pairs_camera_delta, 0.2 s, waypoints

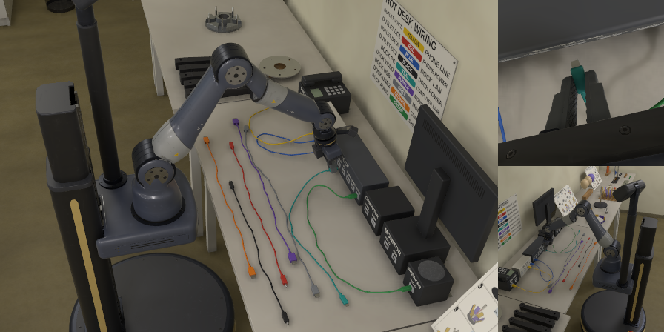R 265 4 1889, 24 67 70, 32 63 -71, 12. Base. Camera 1280, 2 -76 -65

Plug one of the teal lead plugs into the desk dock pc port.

position x=+6 y=+9 z=+10 rotation rx=-0.2 ry=+2.6 rz=+1.6 grip=-12
